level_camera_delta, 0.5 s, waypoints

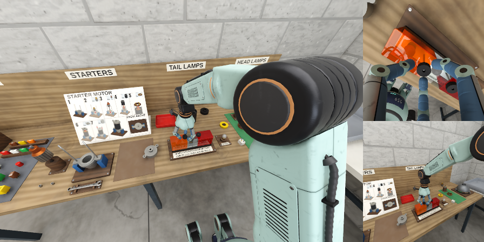R 17 507 415, 0 100 -1, 94 1 34, 34, tips 0 -26 147, 22 12 147, -22 12 147. Base. Camera 615, 0 69 72, 100 0 0

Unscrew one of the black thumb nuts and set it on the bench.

R500499500500609499486t500507499i493496498m506497499 B500500500
